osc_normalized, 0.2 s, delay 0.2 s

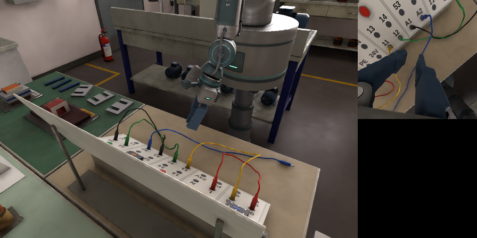R 523 159 953, 33 -16 -93, -63 -77 -9, 26. Camera 917 610 1418, -48 -64 -60, -78 62 -4

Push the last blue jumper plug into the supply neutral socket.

[0.003, -0.006, -0.001, 0.003, 0.001, 0.000, 0.43]
